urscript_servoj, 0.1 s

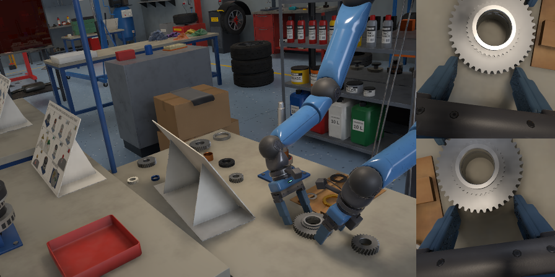R joints -6 29 50 28 -77 90, 590 -58 17, 0 46 -89, 100 0 0, 78. L joints -6 29 50 28 -77 90, 591 61 18, 0 -45 -89, -100 0 0, 78. Torso joints 710. Base. Camera 1334 626 695, -51 -78 -37, -81 58 -11
servoj([-0.1093, 0.5080, 0.8648, 0.4858, -1.3431, 1.5786]) # right
rq_move(42) # right
servoj([-0.1030, 0.5088, 0.8659, 0.4817, -1.3492, 1.5708]) # left
rq_move(43) # left
set_torso([0.710])
set_base([0.000, 0.000, 0.0000])

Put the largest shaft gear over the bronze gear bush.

servoj([-0.1254, 0.5089, 0.8649, 0.4863, -1.3363, 1.5944]) # right
rq_move(43) # right
servoj([-0.1210, 0.5132, 0.8569, 0.4823, -1.3361, 1.5858]) # left
rq_move(44) # left
